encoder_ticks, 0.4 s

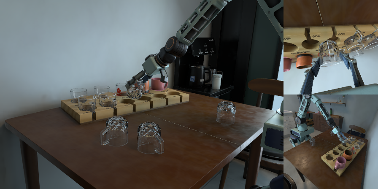R joints -10 29 2 111 39 -12 -33, 685 110 130, 75 5 -66, -6 100 0, 74. Torso joints 240. Camera -81 898 373, 65 -71 -26, -73 -68 2
1930,2381,2075,3315,2487,1911,1672,74,240

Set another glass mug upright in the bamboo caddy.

1848,2427,2027,3265,2564,1859,1663,63,240
